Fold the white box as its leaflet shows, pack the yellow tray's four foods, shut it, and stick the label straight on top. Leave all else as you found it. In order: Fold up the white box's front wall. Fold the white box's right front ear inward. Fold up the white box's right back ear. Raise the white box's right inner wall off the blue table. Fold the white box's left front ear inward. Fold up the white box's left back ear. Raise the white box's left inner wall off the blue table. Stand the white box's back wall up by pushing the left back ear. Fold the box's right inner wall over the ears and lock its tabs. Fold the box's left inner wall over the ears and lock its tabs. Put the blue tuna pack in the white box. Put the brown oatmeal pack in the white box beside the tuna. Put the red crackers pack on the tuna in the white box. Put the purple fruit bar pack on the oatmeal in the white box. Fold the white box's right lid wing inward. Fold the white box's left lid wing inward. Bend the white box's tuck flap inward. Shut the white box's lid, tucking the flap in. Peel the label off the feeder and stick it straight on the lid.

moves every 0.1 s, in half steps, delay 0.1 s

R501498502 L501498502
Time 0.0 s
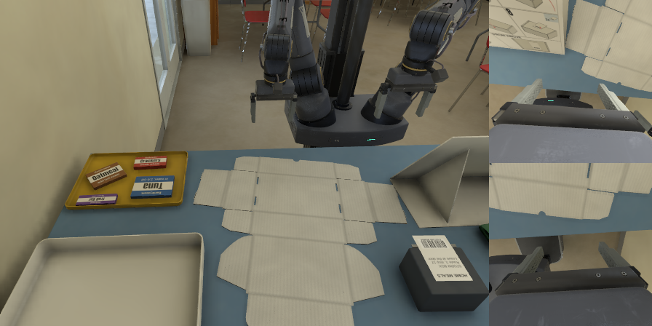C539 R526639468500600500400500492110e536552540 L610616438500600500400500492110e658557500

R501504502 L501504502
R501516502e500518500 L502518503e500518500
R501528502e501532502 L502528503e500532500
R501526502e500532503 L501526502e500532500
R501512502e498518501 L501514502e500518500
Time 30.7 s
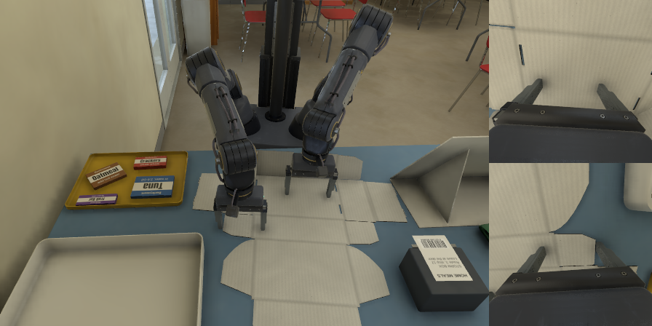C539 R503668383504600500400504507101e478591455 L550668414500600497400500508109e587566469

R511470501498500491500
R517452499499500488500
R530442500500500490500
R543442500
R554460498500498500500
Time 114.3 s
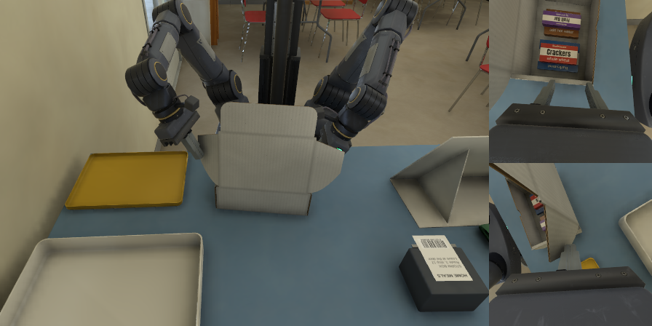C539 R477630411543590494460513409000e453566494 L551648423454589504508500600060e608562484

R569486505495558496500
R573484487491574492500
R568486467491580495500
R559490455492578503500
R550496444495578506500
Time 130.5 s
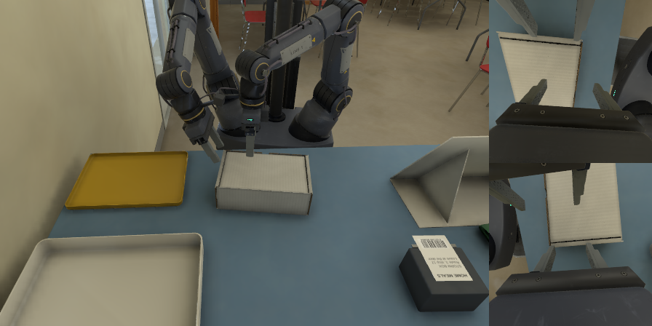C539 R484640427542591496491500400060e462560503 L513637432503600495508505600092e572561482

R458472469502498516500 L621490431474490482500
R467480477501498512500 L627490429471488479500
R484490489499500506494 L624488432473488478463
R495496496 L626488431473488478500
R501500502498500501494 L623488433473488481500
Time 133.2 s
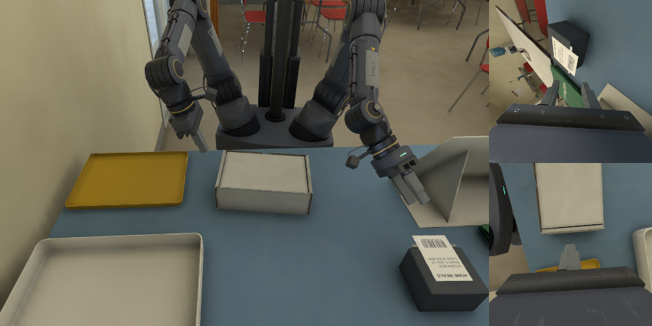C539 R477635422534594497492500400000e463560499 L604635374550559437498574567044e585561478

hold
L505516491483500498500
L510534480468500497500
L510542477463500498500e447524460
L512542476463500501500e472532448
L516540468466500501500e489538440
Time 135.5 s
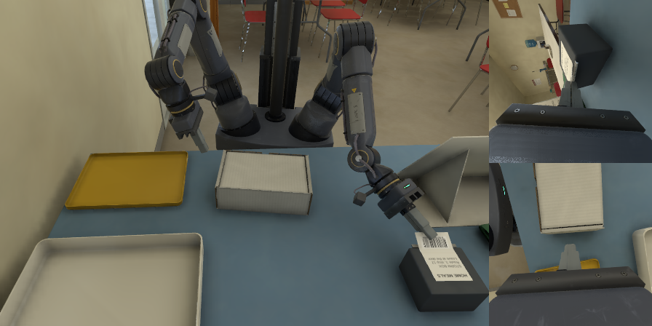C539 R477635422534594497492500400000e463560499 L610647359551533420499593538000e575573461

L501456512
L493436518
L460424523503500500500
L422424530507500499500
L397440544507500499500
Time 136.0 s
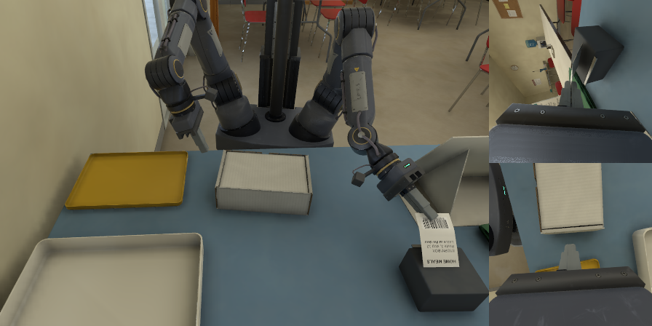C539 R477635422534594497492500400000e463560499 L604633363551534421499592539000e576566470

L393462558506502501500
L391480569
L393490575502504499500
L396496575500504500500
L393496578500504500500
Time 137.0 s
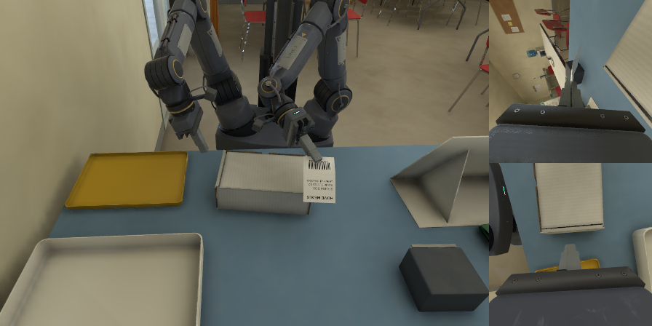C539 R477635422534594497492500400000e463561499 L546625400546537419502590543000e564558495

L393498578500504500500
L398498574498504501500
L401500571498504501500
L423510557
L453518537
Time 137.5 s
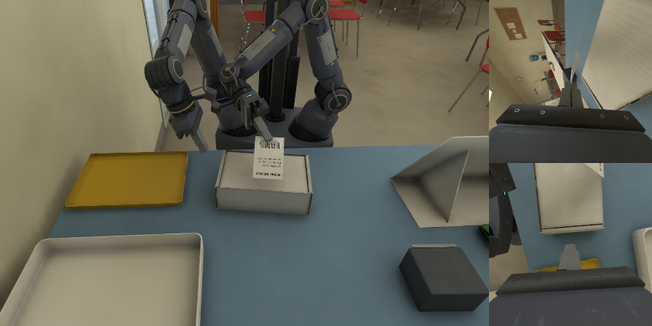C539 R477635422534594497492500400000e463561499 L518625420543537417503591542000e551561503

L479514516
L495506506
hold
hold
hold
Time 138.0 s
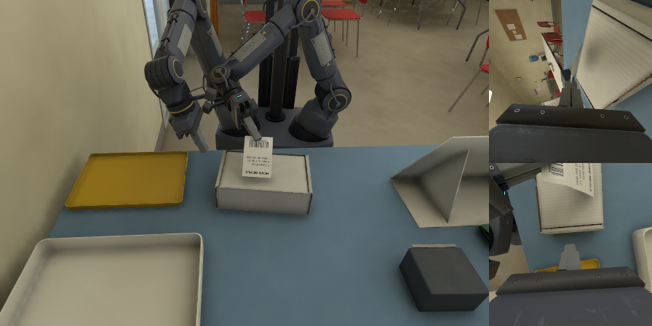C539 R477635422534594497492500400000e463561499 L513627424543537418503591542000e546564504

hold
hold
L504498499
hold
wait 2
L502510499500502500500
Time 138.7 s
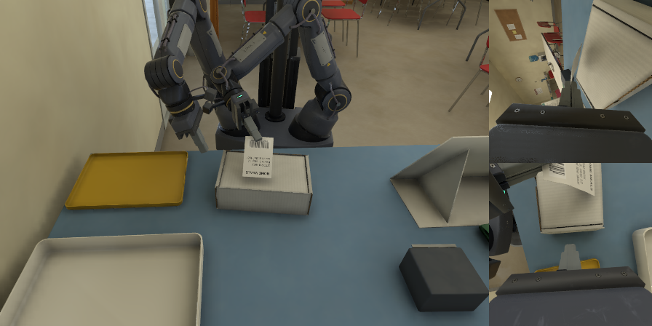C539 R477635422534594497492500400000e463561499 L514627423543537418503591542000e546564504

L503520498
L504530502
R508500497500500503500 L503534510
R544510471500500513500 L502534516
R581522445501500524500 L503530520
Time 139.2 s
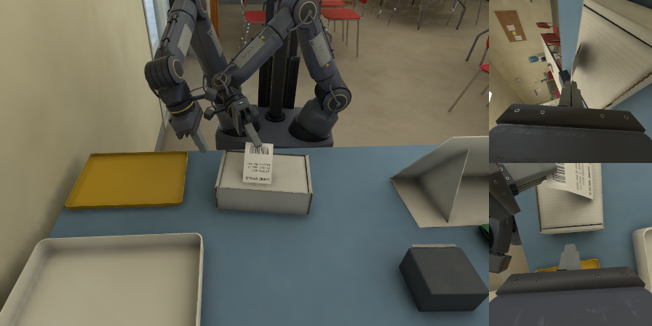C539 R477635422534594497492500400000e463561499 L514633423542537417504591542000e544565503

R605526439503500530500e577514430 L506530518
R610526450502502532500e591516435 L504530515
R617526468502500532500e596518448 L503528513
R607524485502500529500 L502520509
R568524496499500518500 L501510504
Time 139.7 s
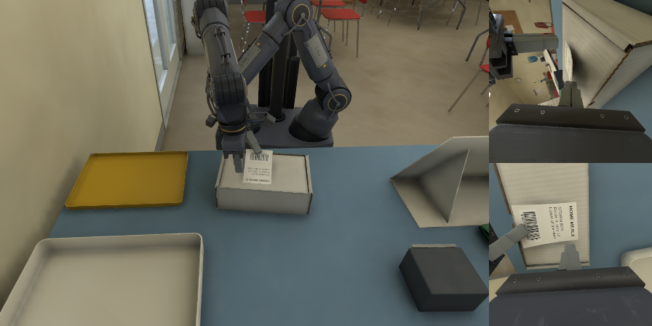C539 R504642408508600500492500400000e483564483 L514642427542537417504591542000e540567505

R526526500 L501504502500500500516
R501524502 L501498502
R498514501 L501496502
R499498506 L501496502
R501490512
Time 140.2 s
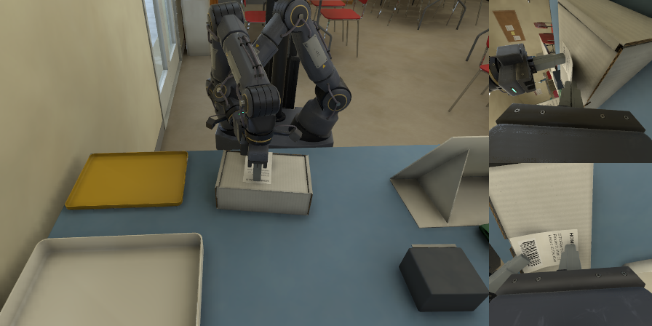C539 R512648408500600499492499400000e491567480 L514643428542537417504591542000e539568505

R503490530
R504498545 L501496507
R504510535 L502484529
R503514518 L515474549
R502508506 L562472548506502501500
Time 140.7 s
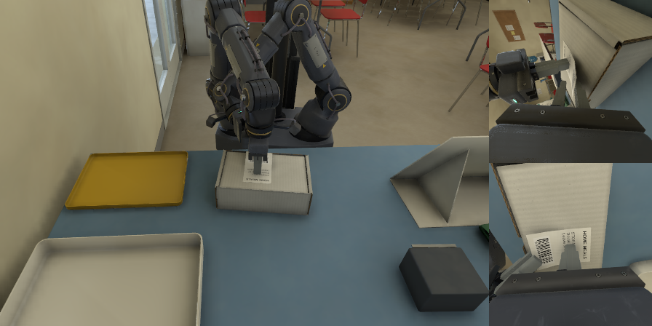C539 R513648415500600499492499400000e489563485 L515641432542537417504591542016e542565508

R502506506 L613474534514506502500e617444521
R502498509 L635472517524512504500e658444527
R502490516 L635472504535518509540e688456531
R504490535 L615474492543522513540e703478510
R506498556 L597472481548522516540e707506484
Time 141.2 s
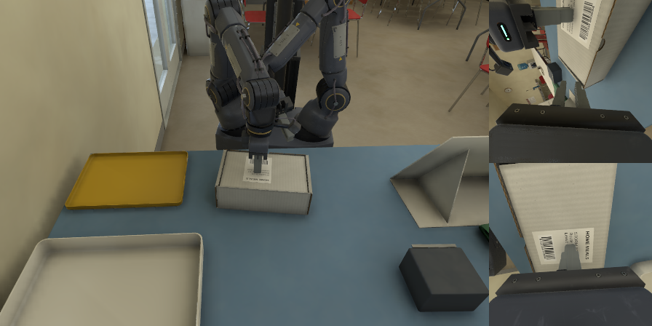C539 R513648416500600499492499400000e488563486 L541634437533552421505582556016e574554513

R504506555 L574472475547522519540e674526479
R502512532 L556470472549520520540
R500506510 L534474476545518519531
R500492503 L517480482532512516500
R487470500500500497540 L505488491517506509500
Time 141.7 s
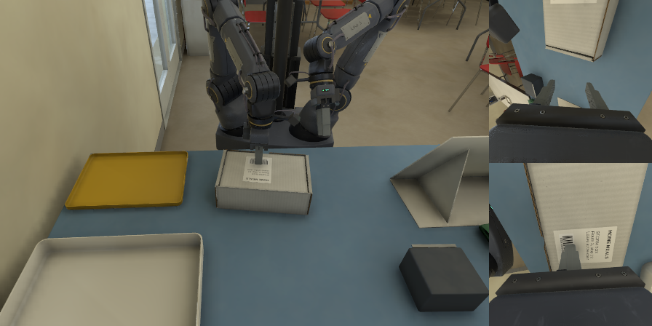C539 R514648426500600499492499400000e486559493 L560628431507586449507551586067e613558511

R461438495500500490540 L502494499507504502500
R434426496499500486540
R414440503499500486540 L498498501500500500500
R402458510501500484540
R399468513499500483540
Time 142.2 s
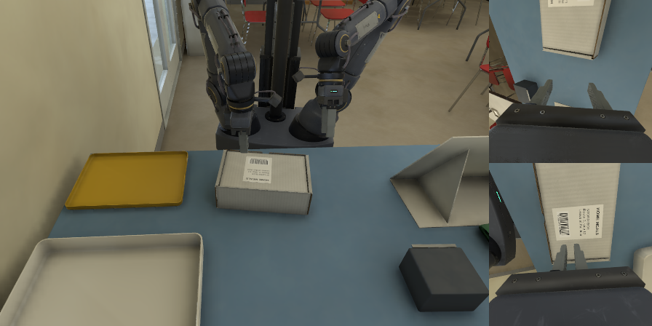C539 R499634425510599499492500400028e472558501 L561626430501590456508544590070e613558511

R407474514499500486535
R429480512498500491500 L500498503
R452486510499500493500
R478494504
hold
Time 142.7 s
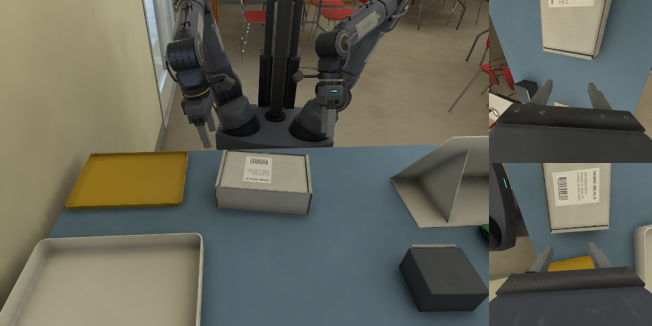C539 R480629428521598498492500400070e465558506 L561626430501590456508544590070e614558511

hold
hold
hold
L500500503
hold
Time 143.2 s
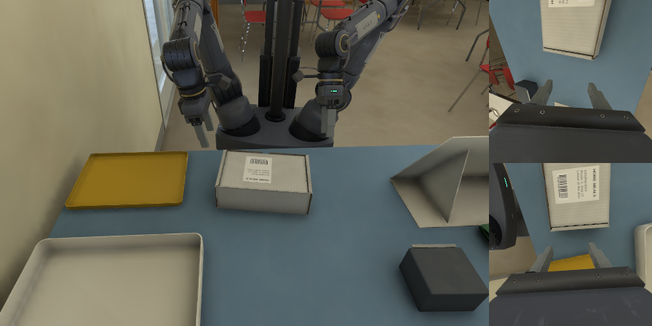C539 R479629428521598498492500400070e465558506 L561626430501590456508544590070e614558511

L500500503
hold
hold
hold
hold
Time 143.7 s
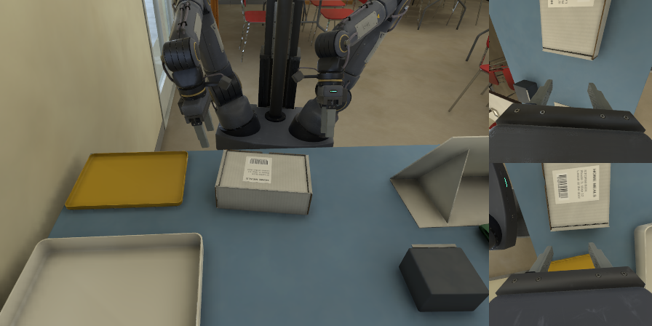C539 R479629428521598498492500400070e465558506 L561626430501590456508544590070e613558511

done
